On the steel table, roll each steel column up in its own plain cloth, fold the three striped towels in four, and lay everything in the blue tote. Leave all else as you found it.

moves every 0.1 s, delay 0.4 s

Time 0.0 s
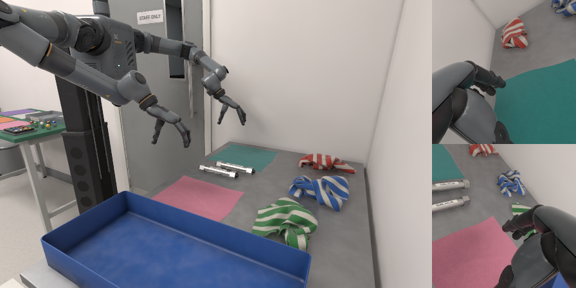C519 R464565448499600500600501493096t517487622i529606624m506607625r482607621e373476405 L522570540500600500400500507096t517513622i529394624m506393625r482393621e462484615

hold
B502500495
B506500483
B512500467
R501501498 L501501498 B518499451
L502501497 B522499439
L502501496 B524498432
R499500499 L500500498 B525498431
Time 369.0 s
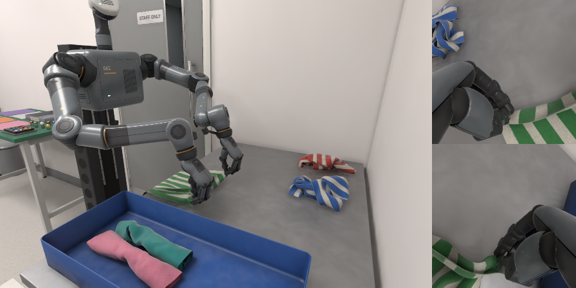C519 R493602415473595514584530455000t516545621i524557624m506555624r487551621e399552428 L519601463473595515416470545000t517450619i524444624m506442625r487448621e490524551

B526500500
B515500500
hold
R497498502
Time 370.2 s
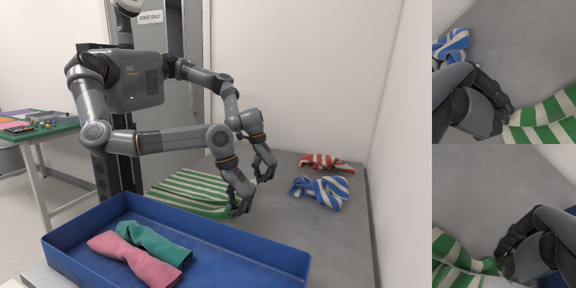C519 R517602402473595515584531455000t516545621i524557624m506555624r487551621e420552417 L543601450473595515416469545000t517450619i524444624m506442625r487448621e511524540

R517497491497500494500 L516498492497500495500
R515497492497500494500 L515498493497500494500
R514496493497500494500 L515496493496500494500
R513495493496500495500 L513496493497500495500
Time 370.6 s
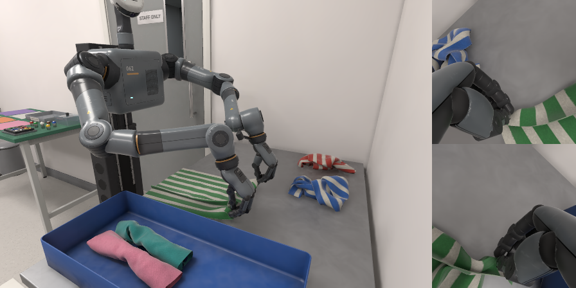C519 R517602402474596514584529455000t516545621i524557624m506555624r487551621e420552417 L544601450474596514416471545000t517450619i524444624m506442625r487448621e511524540

R513495492497500495500 L513496493497500495500
R513495493497500495500 L513496493497500495500
R512495493497500495500 L512495493497500495500
R512494494497500495500 L511494494497500495500
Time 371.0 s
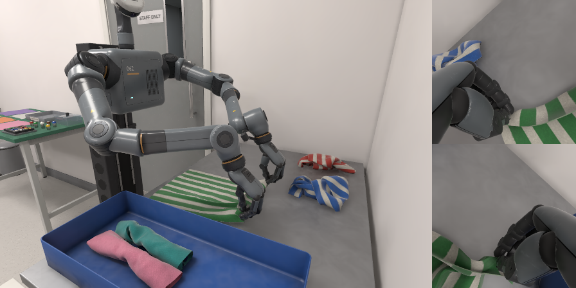C519 R525601398482598510586521454000t516545621i524557624m506555624r487551621e423551418 L551600446482598510414480547000t517450619i524444624m506442625r487448621e510525537

R509493495498500495500 L508493495497500495500
R504491498498500495500 L505491498498499495500
R497487501 L498487501
R490484505 L491483505500500500500e508489512
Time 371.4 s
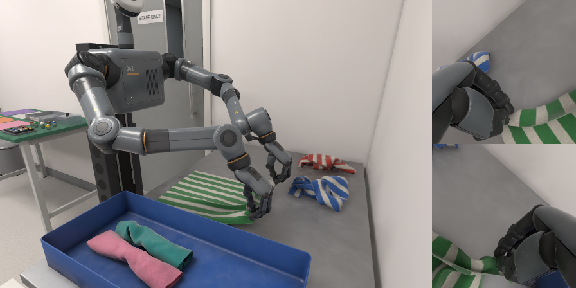C519 R531599394489599506587512453000t516545621i524557624m506555624r487551621e426549418 L557598443489599506413488547000t517450619i524444624m506442625r487448621e509525535

R483479509500500501500 L484478509e510486519
R478475512501500502500 L478475513500500502500e511486522
R474474514501500502500 L475475515501500502500
R473477515501500502500 L474476515501500502500
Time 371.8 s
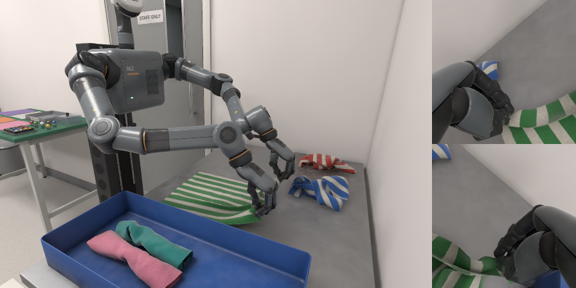C519 R532594393495600503588506453000t516545621i524556624m506555624r487551621e423550417 L558593442495600503412494547000t517450619i524444624m506442625r487448621e511522538

R473479514501500502500 L473479515501500502500
R472480514502500503500 L473480515502500503500
R471482515502500503500 L472482516
R471484516501500503500e482500494 L471483516502500503500e503489515
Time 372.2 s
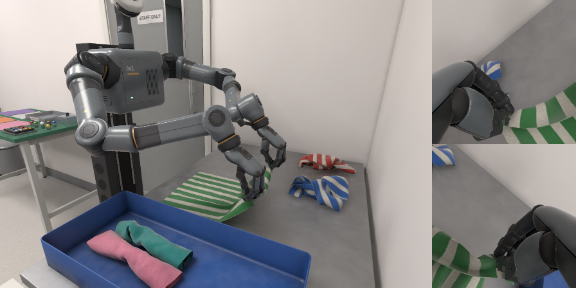C519 R524585398494600503588507453000t516545621i524556624m506555624r487551621e417551414 L550584447494600503412493547000t517450619i524444624m506442625r487448621e514518546

R470487516501500503500 L470488516502500503500
R470491516502500503500 L470492516502501503500
R471500516502500503500 L471500516502501503500
R472507516502500504500 L472507516502500503500
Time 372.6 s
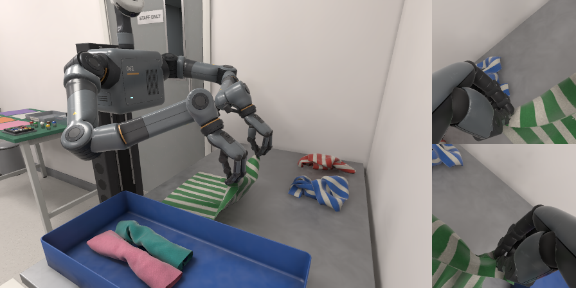C519 R510575405491599505588510453000t516545621i524556624m506555624r487551621e407553411 L537574454491599505412490547000t517450619i524444624m506442625r487448621e516513556

R472514515502500504500 L472514516502500503500
R473518515502500503500 L473518515502500503500e499506507
R474520514502500503500 L474520514502500503500e499506506
R476521513502500503500 L476520513502500503500
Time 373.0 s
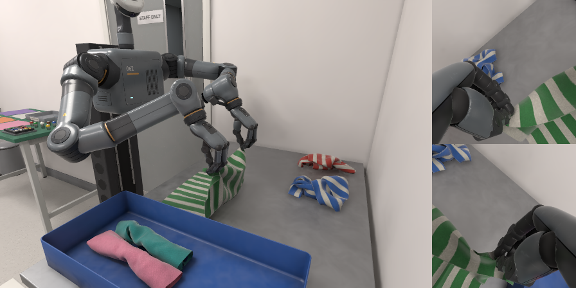C519 R498573412488599507587514453000t516545621i524556624m506555624r487551621e397555411 L524572461487599507413486547000t517450619i524444624m506442625r487448621e517513561

R478520512500500501500 L478520513501500501500
R480518512499500499500 L480519512499500499500
R481518511499500498500 L481519511499500498500
R482519510499500498500 L481519510499500498500
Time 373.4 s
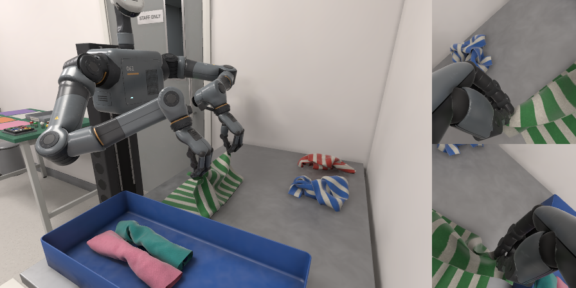C519 R486581418483598509586519453000t516545621i524556624m506555624r487551621e387558414 L512580467483598509414481547000t517450619i524444624m506442625r487448621e516517564

R484520508499500497500 L483519508499500498500
R487519507499500497500 L486518507498500497500
R492512505 L492512505
hold
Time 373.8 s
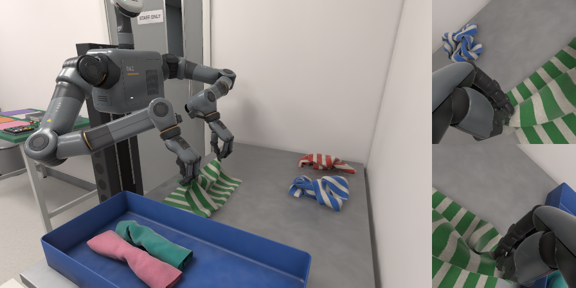C519 R477589423485599508587517453000t516545621i524556624m506555624r487551621e375560418 L504588472485598508413483546000t517450619i524444624m506442625r487448621e515522567

hold
hold
hold
R495504500498505499500 L494505503500499499500e500501499
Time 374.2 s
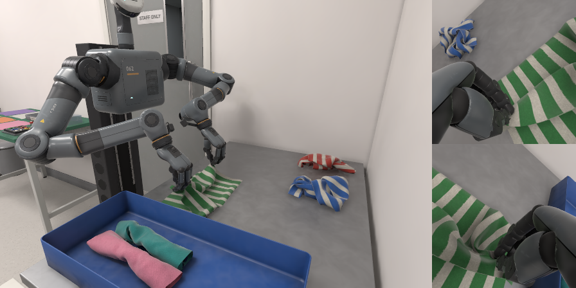C519 R472595426488599507587514453000t516545621i524556624m506555624r487551621e369560421 L499594474488599506413486547000t517450619i524444624m506442625r487448621e513526568

R491509500498511497500 L488510506499498497500
R490511501498513497500 L485511507498498496500
R490510500497512497500 L486511507498498496500
R491511500497512497500 L488511506498497497500
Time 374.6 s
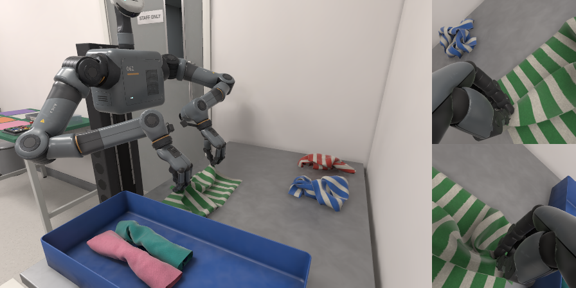C519 R473595425488599507587514452000t516545621i524556624m506555624r487551621e368561421 L499595474488599506413486547000t517450619i524444624m506442625r487448621e513526568

R492510500498512497500 L490510505498498497500
R493509500498511498500 L491509504499498497500
R493509500498510499500 L491509504
R494508499499510499500 L492509504499499499500
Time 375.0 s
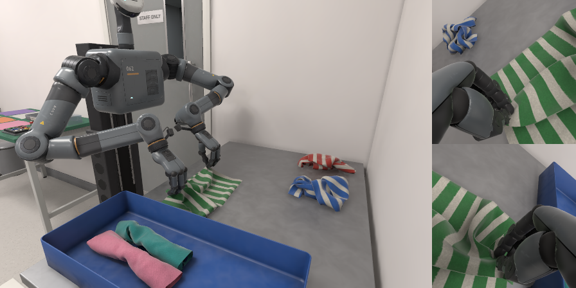C519 R469599426493600505579509439000t516545621i524556624m506555624r487551621e364562426 L493599477493600504411492544000t517450619i524444624m506442625r487448621e512530567

R495508499499509499500 L493508503499499499500
R495508500498509499500 L493507503499499498500
R495508500498509499500e499502507 L494507503500499498500e498504496
R495507499499509499500e499502506 L495507503500499498500
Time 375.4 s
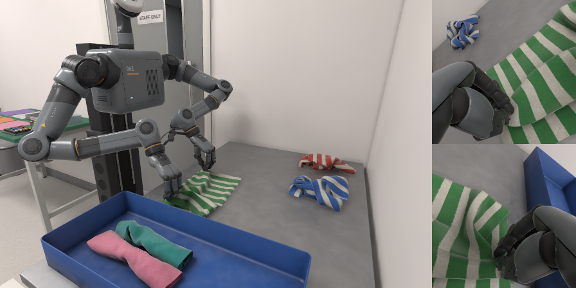C519 R466604425497600503568504426000t516545621i524556624m506555624r487551621e361565432 L489603479496600502409496542000t517450619i524444624m506442625r487448621e510534567

R496506498499509499500 L496505501499499499500
L497503501
R499501500499502500500
hold
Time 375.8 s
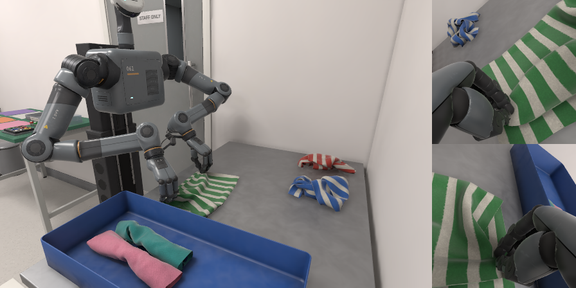C519 R463607425499600501557501418000t517545621i524557624m506555624r487551621e360566435 L487606480499600501409498540000t517450619i524444624m506442625r487448621e509537566

R500500500
hold
hold
Rt503517492
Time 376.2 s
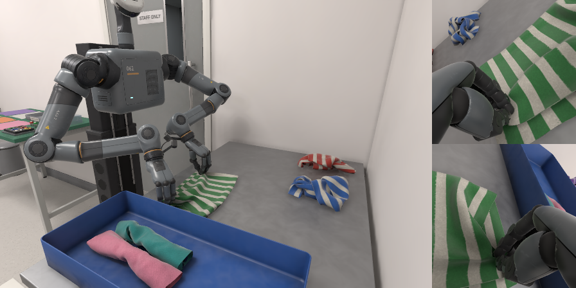C519 R462609425500600500550500413000t517545621i524557624m506555624r487551621e360567438 L485608480500600500408500540000t517450619i524444624m506442625r487448621e508538566

R500499501 L500500500
hold
hold
hold
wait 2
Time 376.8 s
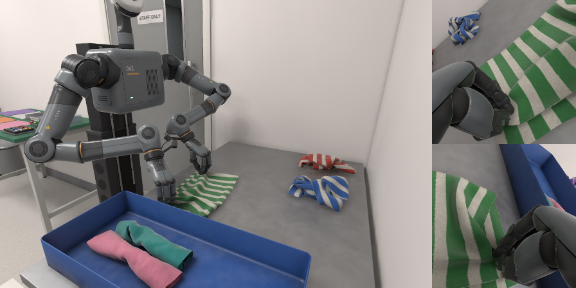C519 R462608425500600499550500413000t517546621i524557624m506555624r487551621e361568438 L485608480500600500408500540000t517450619i524444624m506442625r487448621e508538566

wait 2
R499501500500504500500 L499501501500499499500
R497503499500508500500 L498503502500498499500
R496503499500509500500 L498503502500497500500
R496503500500509500500 L498503502500497500500
R497503500500509500500 L498503503500498499500
R497503500500509500500 L498503503500498499500
R498502499499506500500
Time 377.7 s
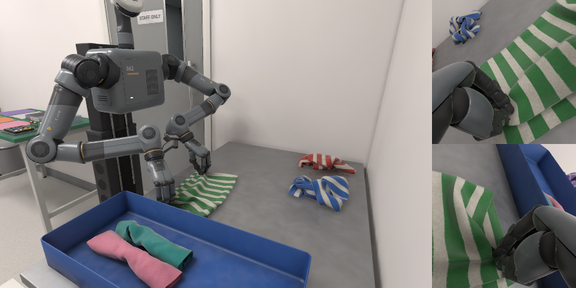C519 R462609425500600499544500410000t517546621i524557624m506555624r487551621e361568439 L485608481500600500408500538000t517450619i524444624m506442625r487448621e508539565

L499501500
hold
hold
hold
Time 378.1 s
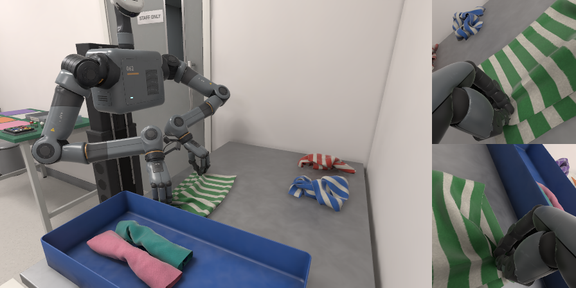C519 R460610425500600499531499405000t517546621i524557624m506554624r487551621e363571443 L484610482501600500406501535000t517450619i524444624m506442625r487448621e507541565

Rt502511495i499490496m500497498r500502500 Lt502491496i499511496m500507497r500499500
R500500499t500499500i500497499m500501500r499506500 L499500501t501505502i500503499m500503499r500495500
Rt500490503i500502500m500504501r499508500 Lt500514505i500497501m500499500r499493500
Rt500489503i500502500m500504501 Lt500516505
Rt500489503m500504501 Lt500516504i500497500
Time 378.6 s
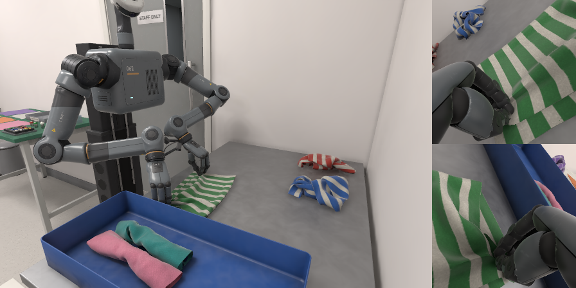C519 R460611424500600499530499405000t517545621i524557624m506554624r487551621e363571443 L484610482501600500406501535000t517450619i524444624m506442625r487447621e507541565

Rt500495500m500502500 Lt500507501
Rt500499500 Lt500501500
Rt500499500i500502500m500502500r500503500 Lt500500499i500498500m500498500r500498500
Ri500503500 Li500498500
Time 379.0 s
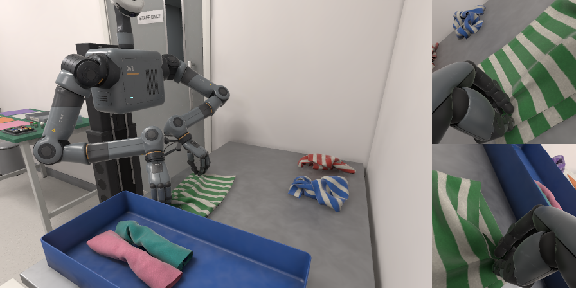C519 R460611424500600499530499405005t517537623i525558624m506558624r486559621e363571443 L484610482501600500406501535005t517463623i524442625m506441625r486441621e507541565

R499500499 Lm500498500
hold
R500500500t500498500i500502500m500502500r500502500 L500500501t500503500i500497500m500497500r500497500
Rt500497500i500502500m500503500r500503500 L499500501
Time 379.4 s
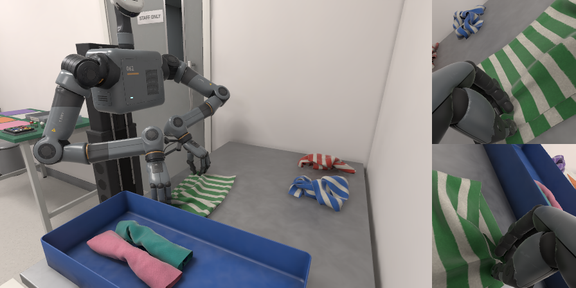C519 R460611424500600499530499405011t517533624i525560624m506561625r486561621e363571443 L484610482501600500406501535011t517467623i525440624m506440625r486439621e507541565

R500500500i500502500
hold
Rt500498500i500502500m500501500r500501500 Lt500503500i500497500m500497500r500498500
R500500499t500497500i500503500m500503500r500502500
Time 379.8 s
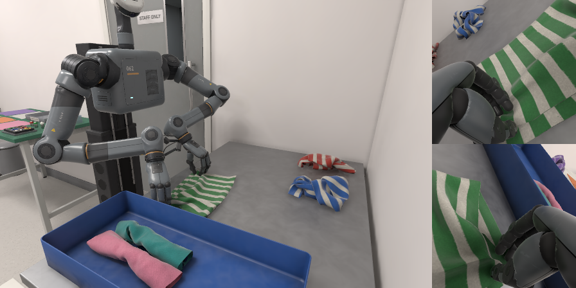C519 R460611424500600499530499405014t517532624i525563624m506562625r486563621e363571443 L484610482501600500406501535015t517469623i525438624m506438625r486437621e507541565

Rr500502500 L500500501i500498500m500498500
Rm500502500
Rt500498500i500502500m500501500r500502500 Lt500502500i500498500m500498500r500497500
Rt500497500i500503500m500502500r500503500 L499500500
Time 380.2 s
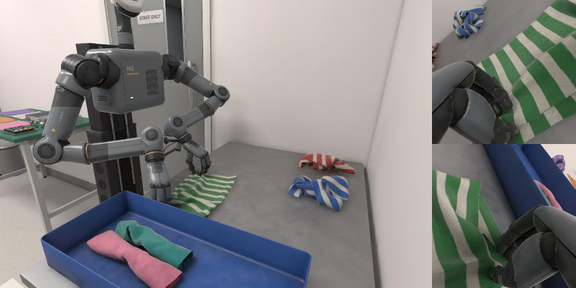C519 R460611424500600499530499405020t517528624i525565624m506565625r486565621e363571443 L483610482501600500406501535021t517472623i525434624m506434625r486435621e507541565

R500500499 L499500501
Rm500502500
Rt500498500i500501500m500502500r500502500 Lt500503500i500497500m500497500r500498500
Rt500497500i500502500m500503500r500503500
R499500500i500502500 L499500500m500498500
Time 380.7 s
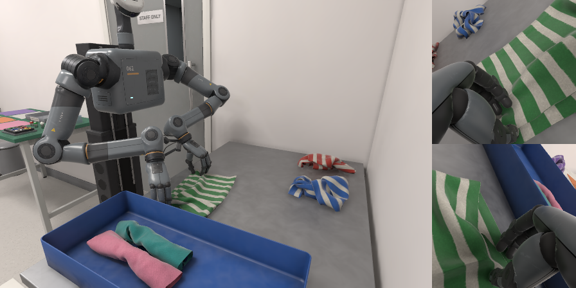C519 R460611424500600499530499405026t517525624i525569624m506568625r485569621e363571443 L483610482501600500406501535025t517474623i525432624m506432625r486432621e507541566

hold
hold
hold
Rt500498500i500502500m500502500r500501500 Lt500502500i500498500m500498500r500497499
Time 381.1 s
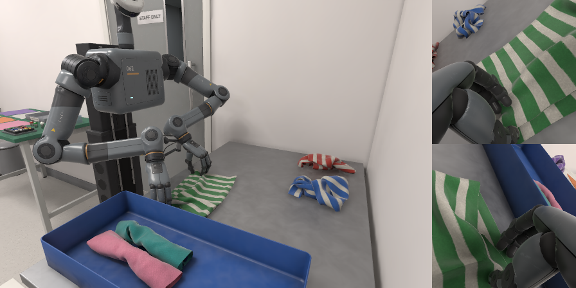C519 R460611423500600499530499405030t517523624i526570624m506570625r485571621e363571443 L483610483501600500406501535029t517476623i526430624m506430625r485430621e507541566

R500500499t500497500i500503500m500503500r500502500 L500500501
Rr500502500 Lr500498500
hold
Rt500498500i500502500m500501500r500502500 Lt500503500i500497500m500497500r500498500
Rt500497500i500503500m500502500r500503500
R500500499m500502500 L499500501i500498500r500498500
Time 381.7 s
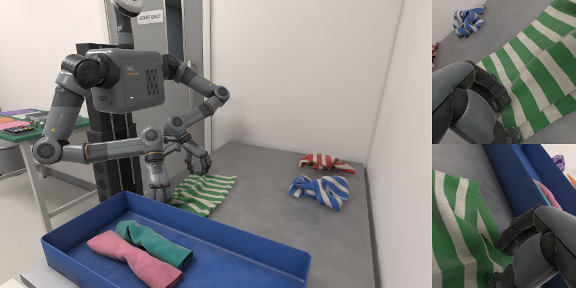C519 R460611423500600499530499405036t517521624i526573625m506573625r485573621e362571443 L483610483501600500406501535033t517478623i526428624m506428625r485428621e507541566

hold
R500499500t500498500i500501500m500502500r500502500 L500499501t500502500i500499500m500499500r500498500
R500493500501498500500 L501494501
R500486500501496500500t500498500i500502500m500502500r500502500 L501488501t500502500i500498500m500498500r500498500
R499483500500495500500e497496492 L501485502e504492502
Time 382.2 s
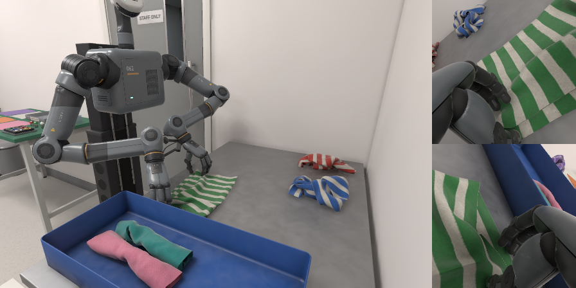C519 R460611423500600499530499405043t516517624i526577625m506576625r485577621e362570443 L483610483501600500406501535040t517481623i526425624m506425625r485425621e507541566

R500483500500495500500t500498500i500502500m500502500r500502500e497496491 L501485502e505491502
R501484501500491500500 L503486504500503500500e506488507
R503484501500487500500t500498500i500502500m500502500r500502500 L505486506500506500500
R503484501500486500500 L506485507500507500500
